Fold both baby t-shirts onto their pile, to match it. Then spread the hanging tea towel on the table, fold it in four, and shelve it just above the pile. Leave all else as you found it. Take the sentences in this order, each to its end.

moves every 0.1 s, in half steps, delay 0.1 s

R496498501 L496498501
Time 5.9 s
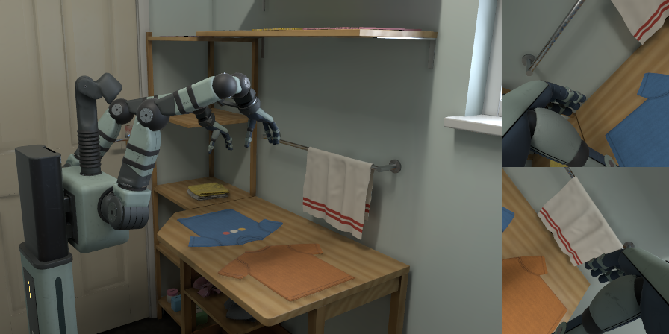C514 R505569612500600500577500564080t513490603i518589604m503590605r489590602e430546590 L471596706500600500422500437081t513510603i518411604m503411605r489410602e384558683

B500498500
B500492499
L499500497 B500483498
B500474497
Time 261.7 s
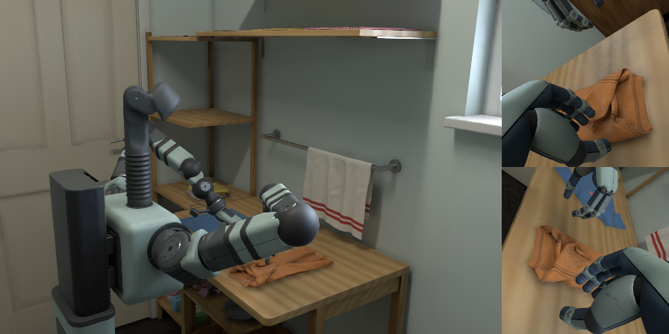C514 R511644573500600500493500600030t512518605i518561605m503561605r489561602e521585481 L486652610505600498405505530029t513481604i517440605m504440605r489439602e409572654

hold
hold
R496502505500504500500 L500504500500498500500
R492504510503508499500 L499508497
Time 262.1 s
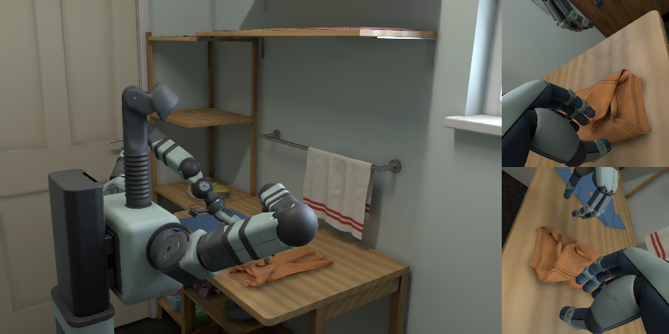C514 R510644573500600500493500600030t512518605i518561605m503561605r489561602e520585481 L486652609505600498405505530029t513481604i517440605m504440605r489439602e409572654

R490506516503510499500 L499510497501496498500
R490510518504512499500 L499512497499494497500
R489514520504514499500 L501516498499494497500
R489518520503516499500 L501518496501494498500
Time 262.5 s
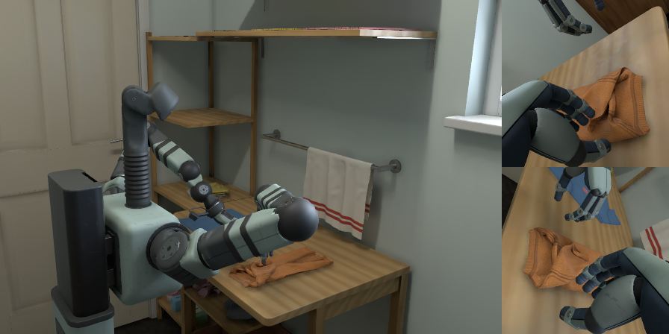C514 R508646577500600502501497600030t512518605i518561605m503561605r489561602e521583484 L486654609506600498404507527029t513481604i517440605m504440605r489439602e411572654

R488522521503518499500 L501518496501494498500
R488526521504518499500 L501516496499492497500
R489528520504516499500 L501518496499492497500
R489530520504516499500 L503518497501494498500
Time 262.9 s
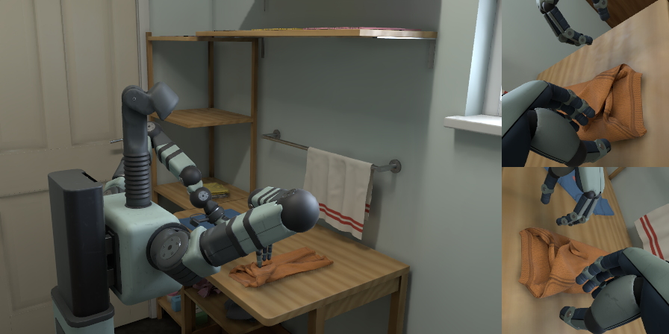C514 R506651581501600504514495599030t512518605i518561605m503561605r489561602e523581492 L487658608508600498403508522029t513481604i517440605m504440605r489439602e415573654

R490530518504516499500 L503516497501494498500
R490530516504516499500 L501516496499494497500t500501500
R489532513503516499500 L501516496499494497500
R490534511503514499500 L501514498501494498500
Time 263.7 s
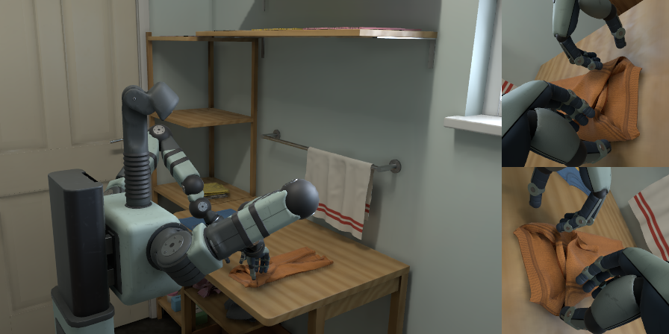C514 R503664588503600508533492594030t512518605i518561605m503561605r489561602e525581511 L488665608510599499402510514030t512482604i517440605m504440605r489439602e422575653

hold
hold
L499500497500498500500
hold
R500498500
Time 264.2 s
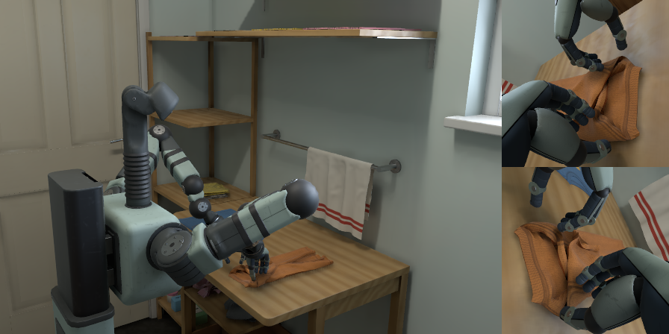C514 R503665588503600508533491594030t512518605i518561605m503561605r489561602e525581512 L488665608510599499401510513030t512482604i517440605m504440605r489439602e422575653

hold
hold
L498498499
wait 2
R498504499 L498504499
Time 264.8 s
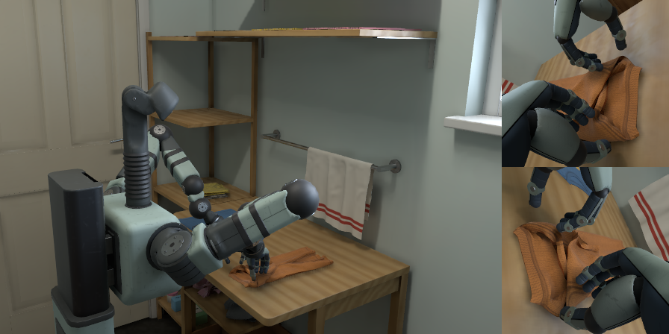C514 R504665588503600508533491594030t512518605i518561605m503561605r489561602e525581512 L488665607510599499401510513030t512482604i517440605m504440605r489439602e423575653

R500508500 L500508500
R500512500 L500510500
R500512500 L500510500
R498510499 L501510498
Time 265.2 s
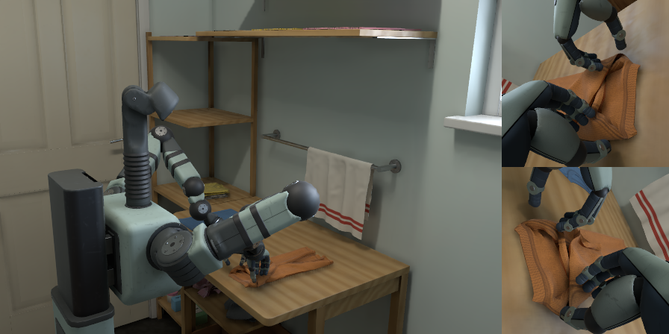C514 R504667588503600508534491594030t512518605i518561605m503561605r489561602e526583512 L488667608510599499401510513030t512482604i517440605m504440605r489439602e423576654

R498510499 L501510498
R499512497 L500510500
R501512498 L500510500
R500510500 L500510500
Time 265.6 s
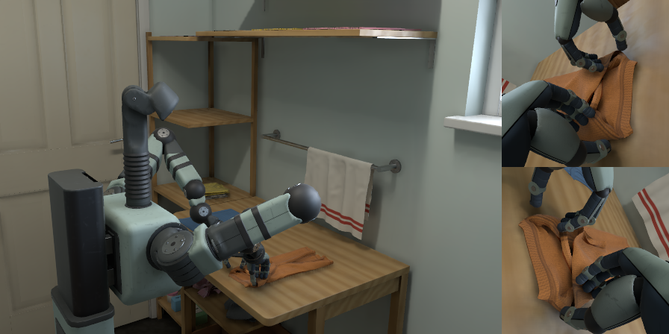C514 R504669588503600508533491594030t512518605i518561605m503561605r489561602e527585513 L489669608510599499401510513030t512482604i517440605m504440605r489439602e425578654

R500510500e504514506 L498512499
R498510499e507516504 L498510499
R498510499e505514504 L500510500501502498500
R500510500e502510505 L500510500
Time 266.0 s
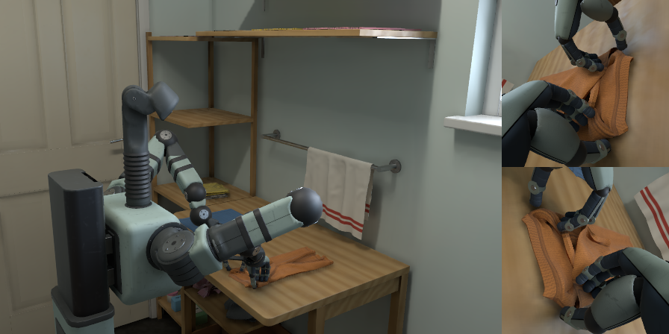C514 R504671588503600508534491594030t512518605i518561605m503561605r489561602e528587514 L489671608510599499401510513030t512482604i517440605m504440605r489439602e426580655

R500510500e502512505 L500510500
R500512500e504514506 L500510500
R498498499 L498496499
R499498497t501500500 Li500499500
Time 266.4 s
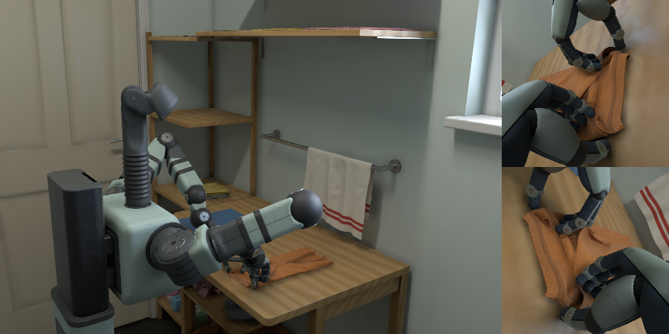C514 R504672588503600509534491594029t512518604i518560605m503560605r489561602e528588514 L489673608511599499402511514030t512482604i517440605m504440605r489439602e427582656

hold
Rm500501500
L499498497
hold
R498502499i500501501
L500502500
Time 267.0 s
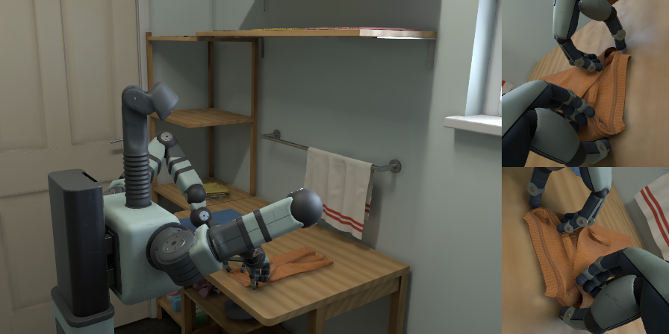C514 R504672588503600508534491594030t513518604i518560605m503561605r489561602e528588514 L489672608511599499402511514030t512482604i518439605m504440605r489439602e427582656

R498502499 L500504500
Ri500501500 L498504499
R500504500m500500501 L499504497
L499506497
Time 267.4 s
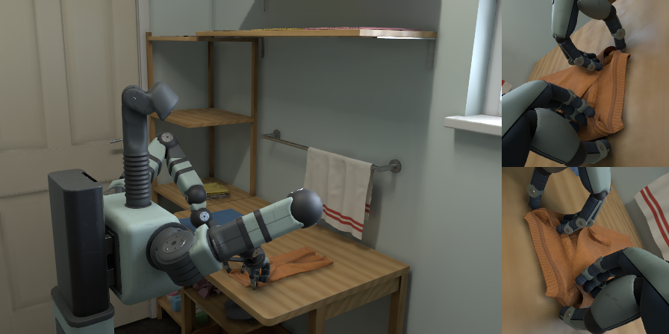C514 R504672588503600509534491594030t513518604i518560606m503561605r489561602e528588514 L489673608511599499402511514030t512482604i518439605m504440605r489439602e427582656

Ri500502500m500501501
L500504500m500499500
Rt500501500i500499500m500499500r500497500 Lm499500500r500502500
R500504500t500507498i500495499m500498499r500494500 Lt501494499i500504499m500502499r500505500
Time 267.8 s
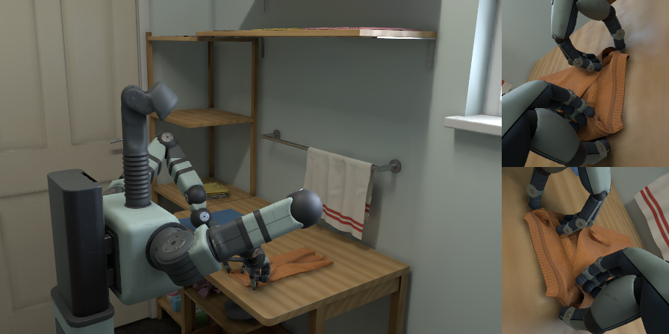C514 R504672589503600509534491594030t513518604i517560605m503560605r489561602e528588514 L489673608511599499402511514030t512482604i517439605m504440605r489439602e427582656

Rt501515497i500491498m500496499r500494500 Lt502488498i500507499m500504499r500505500
R499504502t502522494i500488497m500494499 L503502499t502480495i500510498m500505499
Ri500489497m500494499r500497500 Lt502484496i500508498m500505499r500503500
R498504499t501512496i500491498m500495499r500497500 L501500498t501485495i500510497m500506499r500503500
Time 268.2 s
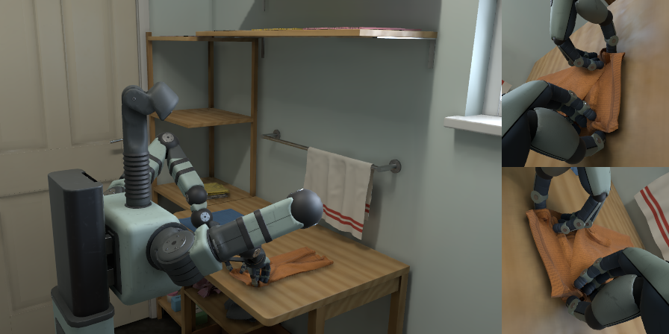C514 R505673589503600509534491594007t514534601i518552603m503555604r489555602e528588514 L490673608511599499402511514012t514469602i518446604m503444604r489444602e428582656

Rt500507497i499492498m500495499r500496500 L501502498i500508498m500506499r500504500
R498502499t500507497r500496500 Lt501493497i500508498r500504500
R498504499t500508497i499492498m500495500r500496500 L500502500t501493497m500505499
R500504500t501509497i500491498 L500502500t501492497i499508498r500503500
R500504500m500495499r500498500 L503502499t501491497i499508498m501505499
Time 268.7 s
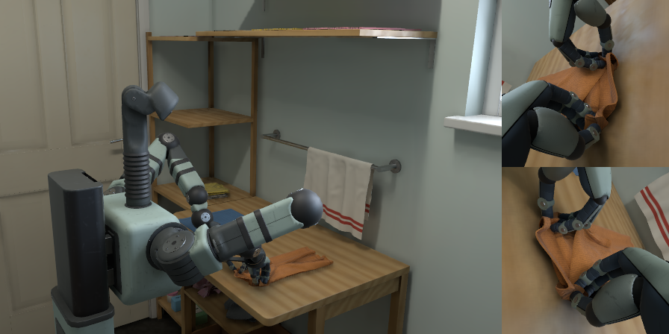C514 R505673590503600509534491594001t514536600i517549604m503552604r489550602e528588515 L490674608511599499402511514002t514464600i518450603m503448604r489449602e428583656

Rt501511496i500490497m500495499r500498500 L503504499r500502500
R500506500t501512495m501494498r500497500 Lt501489496i500509497m500505499r500503500
R499504502i500490496 L500504500i500510497m500505499
L503504499
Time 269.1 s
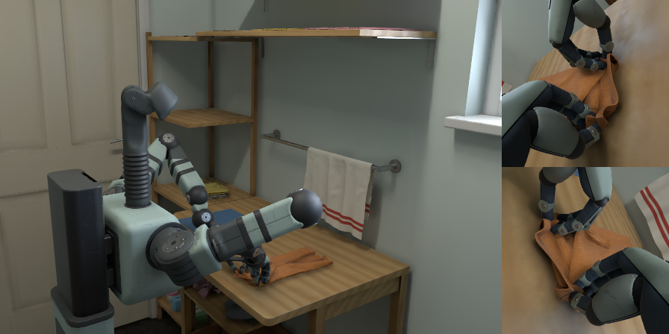C514 R505673590503600509534491594001t514536601i517548604m503550604r489547602e528588515 L491674608511599499402511514002t514464601i518450604m503449604r489452603e429583655

Rt501513495 Lt501488495m500505498
R500504500 L500502500m500505499r500502500
Li499510496m500505498
Ri499489496r500499500 L500504500t501487494
Li499511496m501506498
Rm500494498
Rt500514494
Lt501486494r500501499
